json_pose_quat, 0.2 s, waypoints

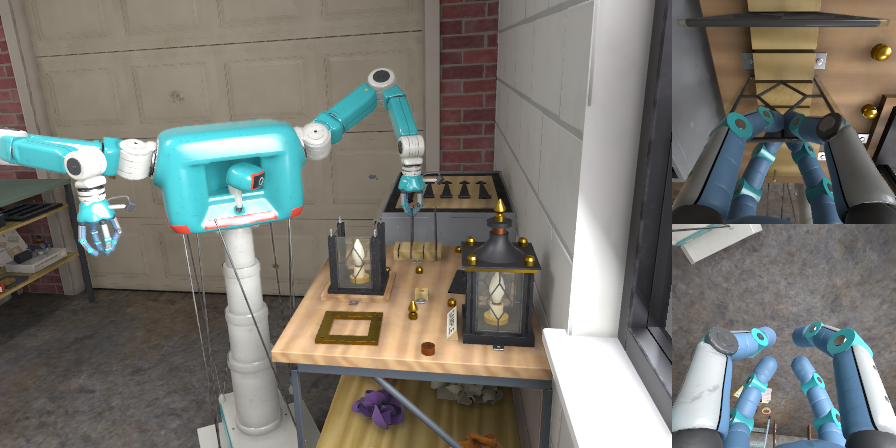R 317 -377 226, 0 0 -100, 40 -92 0, 22, tips 0 -18 123, 18 0 124, 0 18 124, -17 0 123. L 209 535 152, -1 0 -100, 98 22 0, 2, tips 0 8 123, 8 0 122, 0 -7 123, -7 0 123. Base. Camera 1685 -244 645, -90 32 -30, 35 94 -6
{"right": {"position": [0.317, -0.377, 0.226], "rotation": [0.001, -0.979, -0.202, -0.001], "gripper": 0.022, "thumb": [0.000, -0.018, 0.123], "index": [0.018, 0.000, 0.124], "middle": [0.000, 0.018, 0.124], "ring": [-0.017, 0.000, 0.123]}, "left": {"position": [0.209, 0.535, 0.152], "rotation": [0.004, -0.625, -0.780, 0.000], "gripper": 0.002, "thumb": [0.000, 0.008, 0.123], "index": [0.008, 0.000, 0.122], "middle": [0.000, -0.007, 0.123], "ring": [-0.007, 0.000, 0.123]}, "base": [0.000, 0.000, 0.000]}

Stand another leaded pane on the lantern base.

{"right": {"ring": [-0.018, 0.000, 0.123]}, "left": {"position": [0.210, 0.535, 0.173], "rotation": [0.004, -0.625, -0.780, -0.001], "gripper": 0.000, "thumb": [0.000, -0.009, 0.112], "index": [-0.013, 0.000, 0.108], "middle": [0.000, 0.015, 0.107], "ring": [0.018, 0.000, 0.105]}}
